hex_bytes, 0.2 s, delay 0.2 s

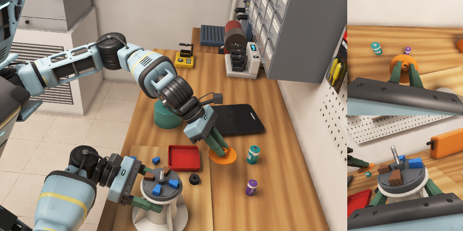R 3 628 490, 95 26 -19, -20 1 -98, 79. L 170 603 635, 66 69 -29, -40 0 -91, 21. Base. Camera 729, 3 61 79, 100 -5 0

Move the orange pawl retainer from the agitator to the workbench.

8008008008008008005C772172F9968CD7F7742FFC800800800
